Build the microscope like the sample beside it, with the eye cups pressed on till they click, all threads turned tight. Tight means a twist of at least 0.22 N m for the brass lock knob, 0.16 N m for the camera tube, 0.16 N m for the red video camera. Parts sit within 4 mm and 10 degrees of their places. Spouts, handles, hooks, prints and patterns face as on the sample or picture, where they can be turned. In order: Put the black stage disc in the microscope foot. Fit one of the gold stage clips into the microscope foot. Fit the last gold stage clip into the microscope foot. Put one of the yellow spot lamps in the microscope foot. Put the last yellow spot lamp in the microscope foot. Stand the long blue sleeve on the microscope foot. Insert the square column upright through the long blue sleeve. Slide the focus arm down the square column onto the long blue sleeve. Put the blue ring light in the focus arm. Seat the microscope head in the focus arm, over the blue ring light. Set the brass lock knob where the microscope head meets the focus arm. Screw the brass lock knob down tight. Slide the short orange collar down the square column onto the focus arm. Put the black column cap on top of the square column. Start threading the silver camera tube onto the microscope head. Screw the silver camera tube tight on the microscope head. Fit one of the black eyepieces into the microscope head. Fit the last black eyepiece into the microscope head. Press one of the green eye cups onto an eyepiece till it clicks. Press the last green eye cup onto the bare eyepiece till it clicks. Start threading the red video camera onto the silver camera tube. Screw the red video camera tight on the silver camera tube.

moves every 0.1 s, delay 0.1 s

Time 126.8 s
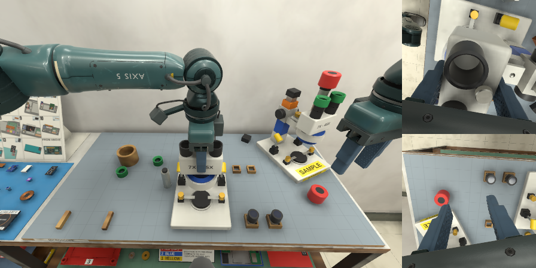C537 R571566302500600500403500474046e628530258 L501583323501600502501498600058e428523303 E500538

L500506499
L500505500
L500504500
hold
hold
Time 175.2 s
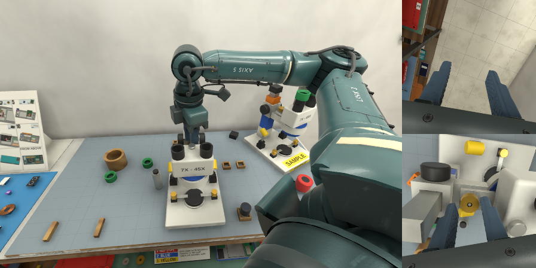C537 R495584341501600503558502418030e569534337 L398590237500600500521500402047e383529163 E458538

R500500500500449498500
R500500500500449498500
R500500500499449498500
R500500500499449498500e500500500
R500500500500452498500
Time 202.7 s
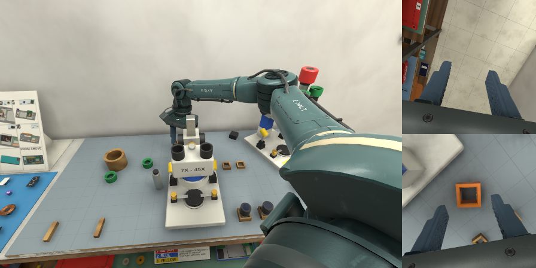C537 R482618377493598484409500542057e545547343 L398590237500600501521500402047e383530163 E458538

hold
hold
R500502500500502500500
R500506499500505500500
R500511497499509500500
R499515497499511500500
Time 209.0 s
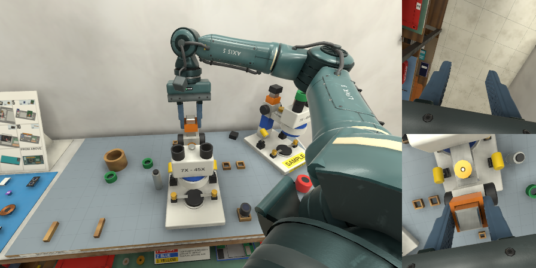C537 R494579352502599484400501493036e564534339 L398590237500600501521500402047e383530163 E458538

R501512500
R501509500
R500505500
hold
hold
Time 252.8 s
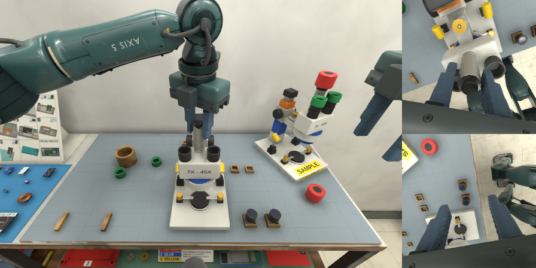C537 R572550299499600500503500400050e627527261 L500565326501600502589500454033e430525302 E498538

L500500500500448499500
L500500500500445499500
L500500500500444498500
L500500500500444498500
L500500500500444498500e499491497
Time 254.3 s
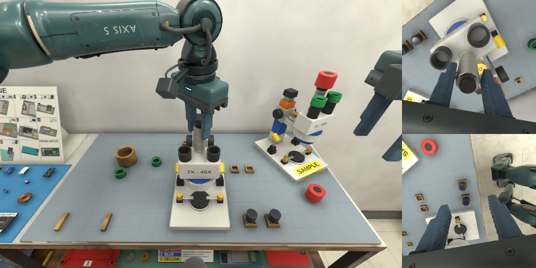C537 R572550299499600500503500400050e627527261 L500565326501600502417499556033e430513297 E498538

L500500500500444498500
L500500500500445498500
L500500500500445498500
L500499500499444498500
L500500500499444498500
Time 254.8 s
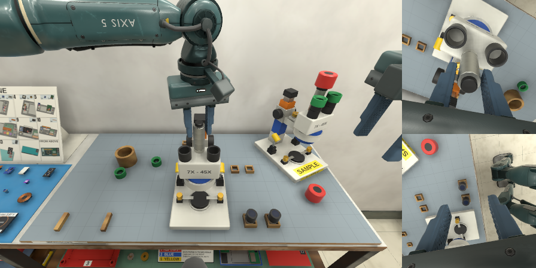C537 R572550299499600500503500400050e627527261 L500565326501600502409502458033e430508295 E498538

L499500500500445499500
L500500500500449499500e504487493
L500499500500455498500
L500500500500471499500
L500500500500488500500
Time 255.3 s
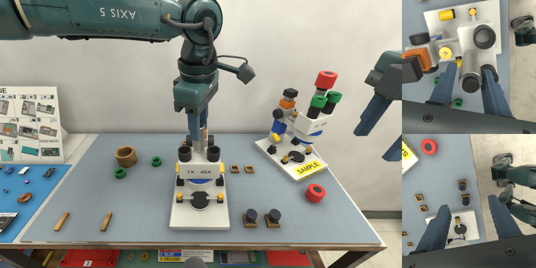C537 R572550299499600500503500400050e627527261 L500565326501600502470502405033e432503292 E498538

hold
L500500500500500500485
hold
hold
hold
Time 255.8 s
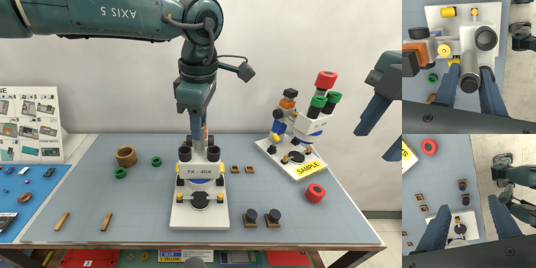C537 R572550299499600500503500400050e627527261 L500565326500600502472502404026e432502292 E498538

L500500501500501500500
L500500501500510500500
L500500501500521500500
L500500501500535501500
L500500501500546501500
L500500500500552502500
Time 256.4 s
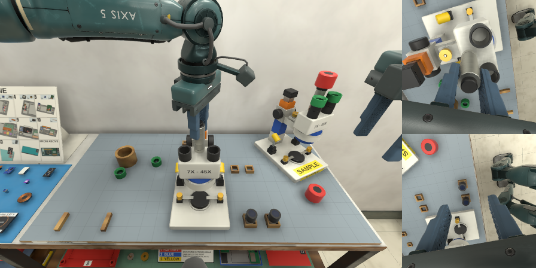C537 R572550299499600500503500400050e627527261 L500565326501600502438502422026e431506294 E498538

L500500500500554502500
L500500500500555502500
L500500500500555502500e498509504
L500500500500555502500
L500500500500555502500
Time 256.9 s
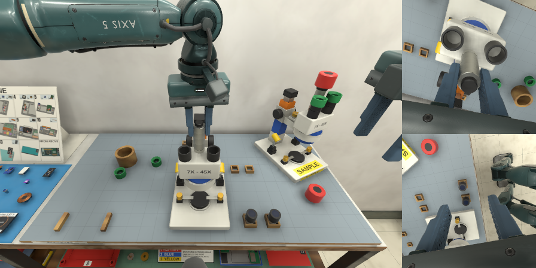C537 R572550299499600500503500400050e627527261 L500565326501600502400501509026e430512297 E498538

L499500500500555502500
L499500500500555502500
L499500500501555502500
L499500500501555502500e500507503
L500500501501555502500
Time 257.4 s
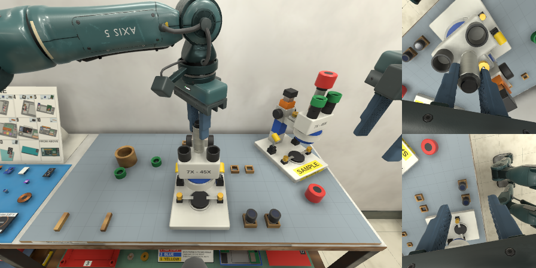C537 R572550299499600500503500400050e627527261 L500565326501600502455499589026e429517299 E498538

L500500501501555502500
L500500501501555502500
L499500501501555502500
L499501501501555502500
L500501501501555502500e500504501
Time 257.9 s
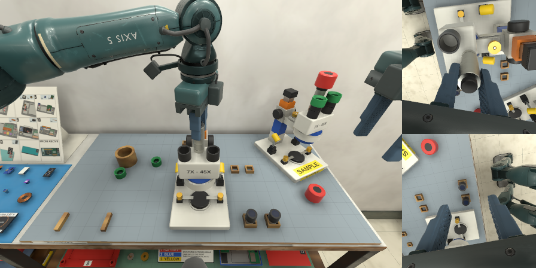C537 R572550299499600500503500400050e627527261 L500565326501600502552498586026e429522301 E498538

L500501501501555502500
L500501501501555502500
L500501502501555502500
L500500502501555502500
L500501502501555502500
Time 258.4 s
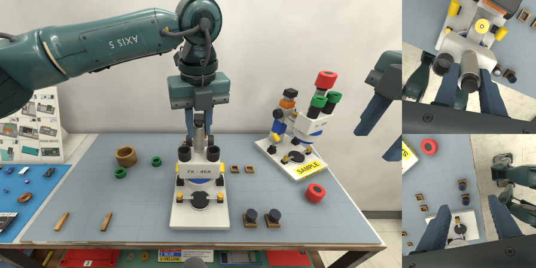C537 R572550299499600500503500400050e627527261 L500565326501600501600499502026e430525302 E498538

L500501501501554502500
L500501501501546501500
L501501501500535501500
L501500501500520501500
L501501501500508500500
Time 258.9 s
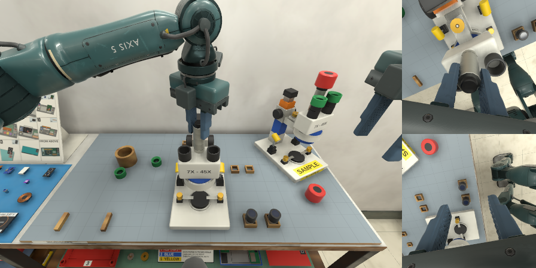C537 R572550299499600500503500400050e627527261 L500565326500600502571501430026e430527302 E498538

hold
hold
L500500501500499500510
L500501501500499500507
hold
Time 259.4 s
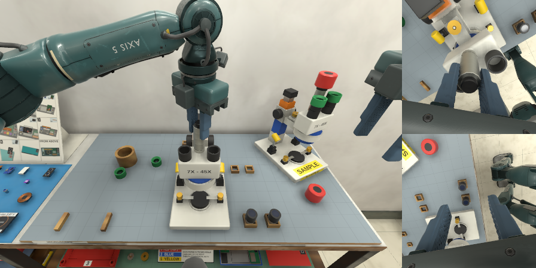C537 R572550299499600500503500400050e627527261 L500565326500600502569501427032e430527302 E498538

L501500500
hold
L501500500500494499500
L500500500500487499500
L500500500500476499500
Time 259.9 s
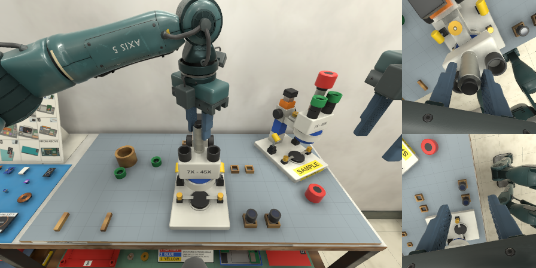C537 R572550299499600500503500400050e627527261 L500565326501600502575500434033e430527302 E498538

L500500500500465499500e499493498
L500500500500455499500
L500500500500448499500
L500500500500445498500
L500500500500444498500
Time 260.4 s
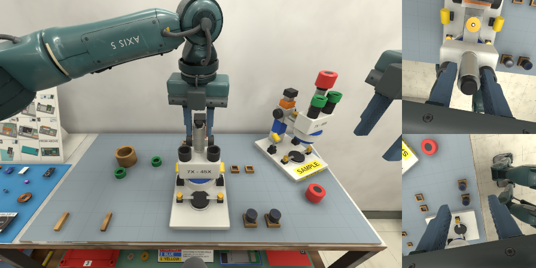C537 R572550299499600500503500400050e627527261 L500565326500600502600499510033e430524301 E498538

L500500500500444498500
L500500500500445498500
L500500500500444498500
L500500500500444498500e499490497
L500500500500445498500
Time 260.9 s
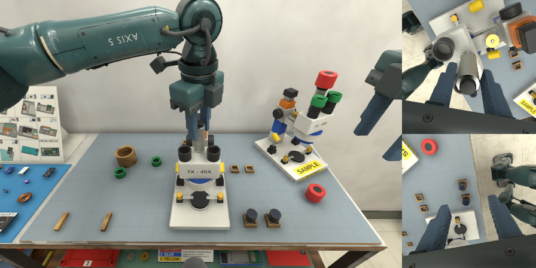C537 R572550299499600500503500400050e627527261 L500565326501600502543498590033e430520300 E498538

L500499500500445498500
L499500500500444498500
L500500500500444498500
L500500500500444498500
L500500500500445498500
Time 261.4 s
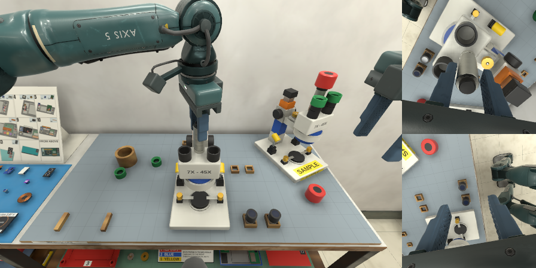C537 R572550299499600500503500400050e627527261 L500565326501600502446499584033e429516299 E498538

L500500500500445498500e502487495
L500500500499444498500
L500499500499444498500
L500500500500444498500
L500500500500444499500
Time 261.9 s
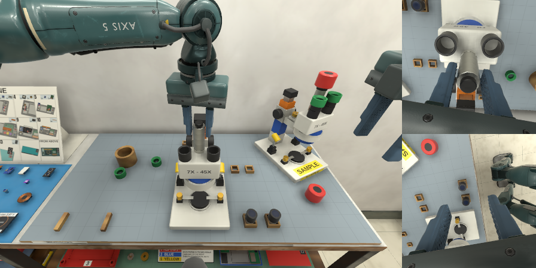C537 R572550299499600500503500400050e627527261 L500565326501600502400501498033e430510296 E498538

L500500500500444499500
L500500500500445498500
L500500500500445498500
L500500500500449498500
L500499500500455498500
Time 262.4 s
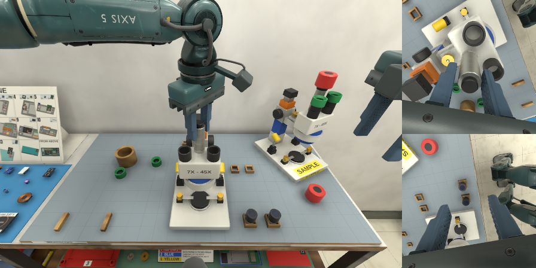C537 R572550299499600500503500400050e627527261 L500565326501600502447502415033e431505294 E498538

L500500500500470499500
L500500500
hold
L500500500500500500485
hold
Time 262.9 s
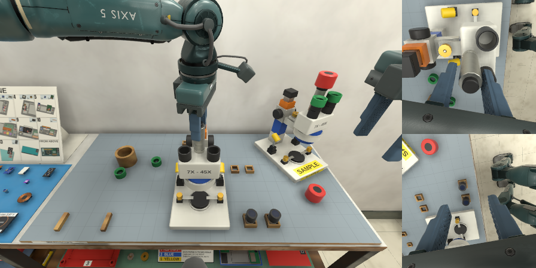C537 R572550299499600500503500400050e627527261 L500565326501600502472502404029e432503293 E498538

hold
hold
L500500501500501500500
L500500501500510500500
L500500501500521501500
L500500501500535501500e498505503
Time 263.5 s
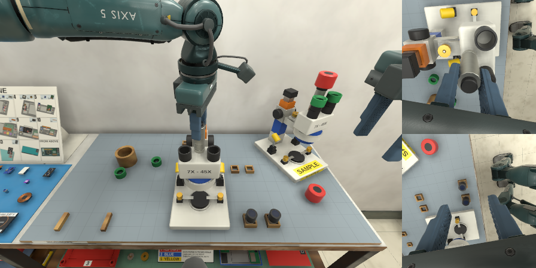C537 R572550299499600500503500400050e627527261 L500565326501600502463502407025e432504293 E498538

L500500501500547501500
L500500500500553502500
L500500500500555502500
L500500500500556502500
L500500500500556502500
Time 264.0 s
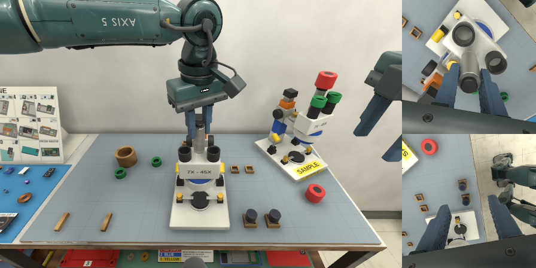C537 R572550299499600500503500400050e627527261 L500566326501600502405501470025e430510296 E498538

L500500500500555502500
L499500500500555502500
L499500500500556502500
L499500500501556502500e500505502
L500500500501556502500
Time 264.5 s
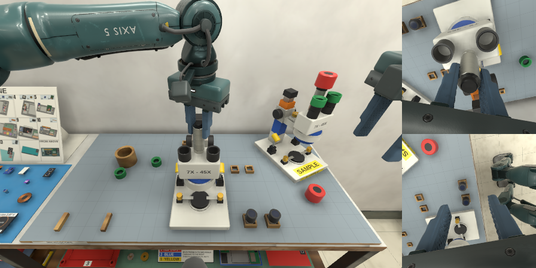C537 R572550299499600500503500400050e627527261 L500566326501600502425500566025e429515298 E498538

L500500500501556502500
L500500501501556502500
L499500501500556502500
L499500501501556502500
L499500501501556502500
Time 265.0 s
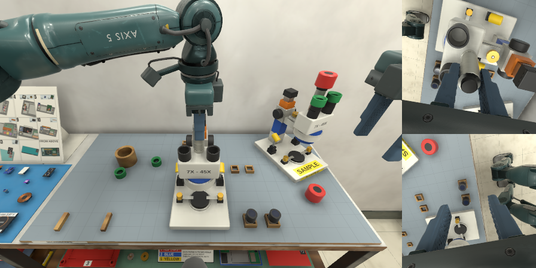C537 R572550299499600500503500400050e627527261 L500565326501600502517498599025e429520300 E498538

L500500501501554502500
L500500501501554502500
L500500501501546502500
L500500501501536501500
L500500502501528501500
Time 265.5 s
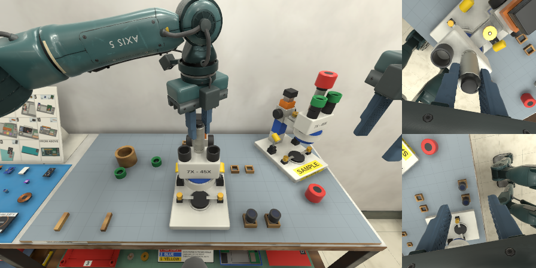C537 R572550299499600500503500400050e627527261 L500565326501600502589499546025e430524301 E498538

L500500502501525501500
L500500502501524501500
L500501501501523501500e500500500
L500501501501523501500
L500500502500523500500
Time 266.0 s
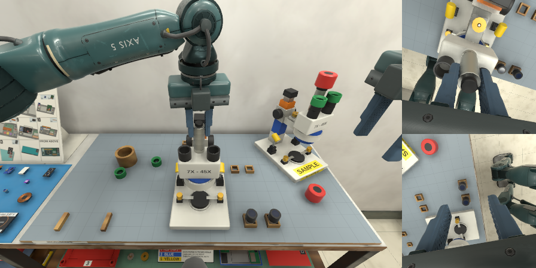C537 R572550299499600500503500400050e627527261 L500565326500600502600500503025e430525302 E498538

L500500500500495500500
hold
hold
hold
hold
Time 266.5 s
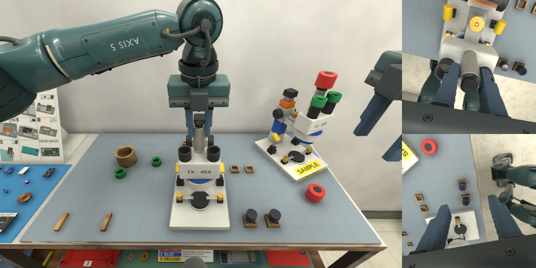C537 R572550299499600500503500400050e627527261 L500565326500600502600499502025e430525302 E498538

L500500501500507500490
L500500501500514500500
L500500500500517501500
L500500500500516501500
L500500500500510500500
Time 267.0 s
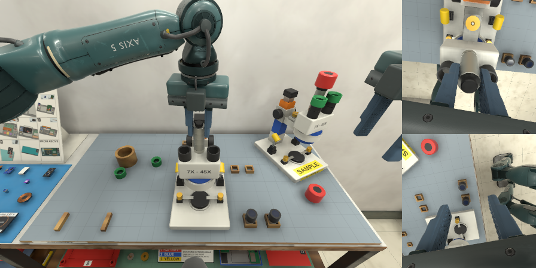C537 R572550299499600500503500400050e627527261 L500565326500600502598500482025e430525302 E498538

hold
hold
L501500500500501500510
hold
L500500500500501500500
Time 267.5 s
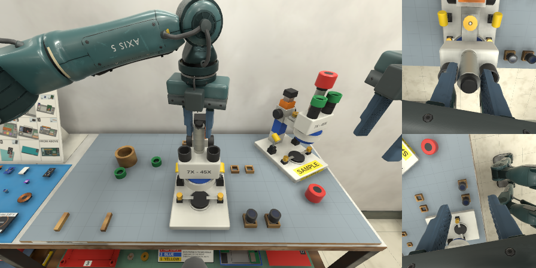C537 R572550299499600500503500400050e627527261 L500565326500600502598500479035e430525302 E498538

hold
hold
hold
R496507501500498500500 L500491500
R491516503500496500500 L500481500e502484496
R484529505500493500500 L500472500e503474493
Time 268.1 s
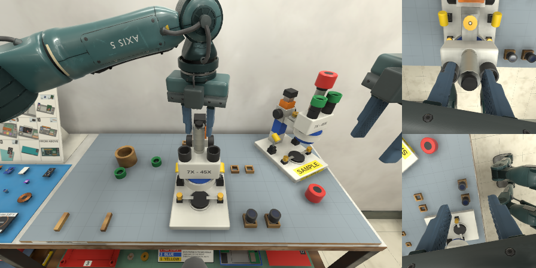C537 R570553300499600500506500400050e627527262 L500562326500600502598500478035e430522301 E498538

R479538506500491500500 L498467500500500500522e503471491
R475544507500490500500 L491467502500498500500e498473489
R474545507500489500500 L481473506500496500500e489477487
R473546507501488500500 L469493511500495500500e477491490
R473546507501489500500 L460514514499494500500e469507495
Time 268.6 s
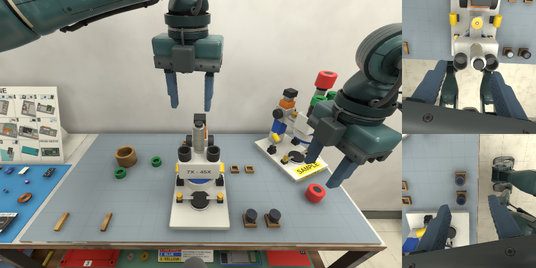C537 R557576304500600500525500403050e623531271 L492548328500600502599500483057e426511296 E498538

R473546508500489500500 L457528516499493500500e465516496
R474546508500489500500 L456532517500492500500
R474546507500489501500 L457532515500492500500
R474546507501489501500 L457532515500492500500
R477542506501490500500 L457532515500493500500
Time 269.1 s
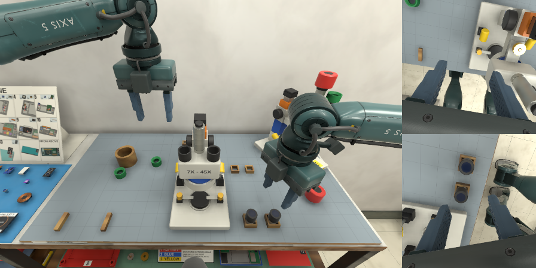C537 R543600308500600500544500410050e614539285 L470564337500600501600500497057e409520293 E498538

R482536505500492500500e484514517 L457532516499493500500
R489526503500495500500e489509511 L458531515499493500500
R495518502e494505506 L458531515500492500500
R498508501e499503502 L458532515500492500500
L460534514500493500500
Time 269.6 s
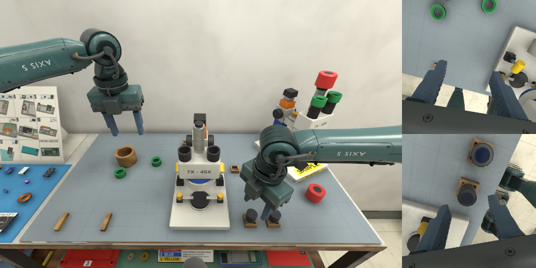C537 R538613309500600500551500414050e608544290 L447581345501600500599499511057e397530288 E498538

L463537514500493500500
R500500500 L467541512500493501500
L471546510500494501500
L477547509500495500500
L484545506500495500500
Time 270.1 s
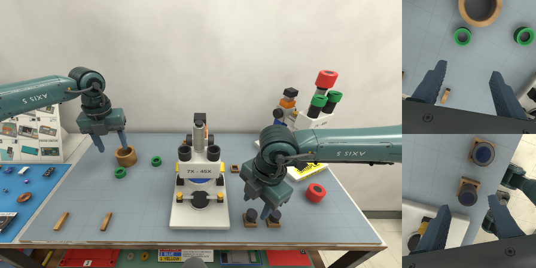C537 R538613309500600500551500414050e608544290 L430604351500600500598500522057e393540286 E498538

L491541504500496500500
L496530502
L499520501501499500500
L500509500501499500500
hold
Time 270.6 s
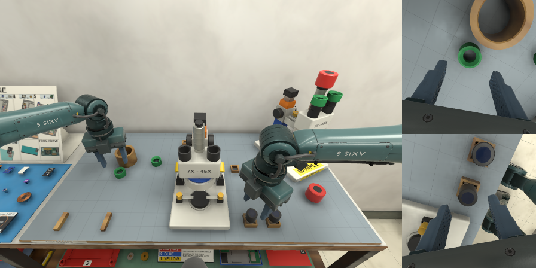C537 R538613309500600500551500414050e608544290 L428618351500600500596500526057e393547287 E498538

hold
hold
R499509500
R499518500
R499525500
R499526501501499501500
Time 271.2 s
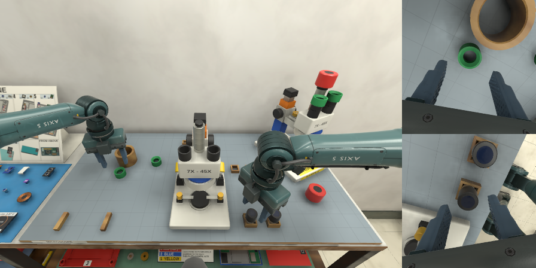C537 R537619309500600500551500414050e607547291 L428618351500600500596500527057e393547287 E498538

R499521500
R500514500500500500500
R500507500
hold
hold
